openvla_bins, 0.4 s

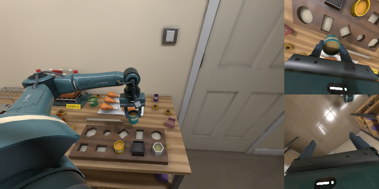R 499 196 55, 0 82 57, -83 -32 47, 110. L -44 103 560, -1 83 56, -100 3 -7, 51. Base. Head 34 34. Camera 523, 0 -82 -57

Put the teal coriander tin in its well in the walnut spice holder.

128 128 128 128 128 128 255 194 146 108 128 143 137 95 128 128 128 128 128
